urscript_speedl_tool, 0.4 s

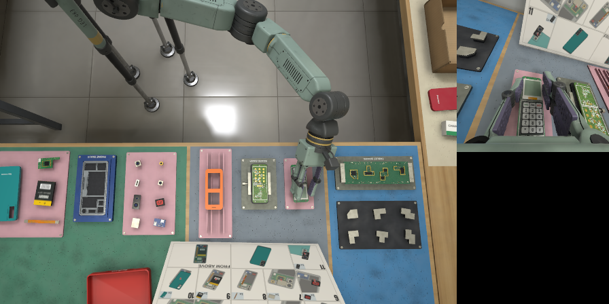R 217 736 -2, -11 57 -81, -97 -25 -5, 36. Base. Camera 775, 0 99 14, 100 0 0

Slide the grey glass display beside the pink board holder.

speedl(in_tool([-0.002, -0.002, 0.003, 0.00, 0.00, 0.00]), a=5)
rq_move(165)
set_base([0.000, 0.000, 0.000])
